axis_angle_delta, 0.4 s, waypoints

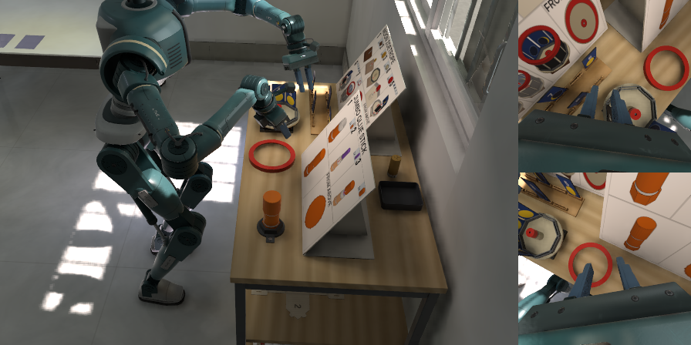R 455 -181 160, 38 28 -88, 61 -79 1, 43. L 537 87 142, 27 -39 -88, -87 -50 -4, 24. Base. Camera 429 -1404 1087, -2 74 -67, 100 4 2

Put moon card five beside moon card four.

right position: 0.0 0.0 0.0
left position: 7.9 -4.1 -2.6; rotation: -0.05 0.09 -1.00 26.1
base: 0.0 0.0 0.0
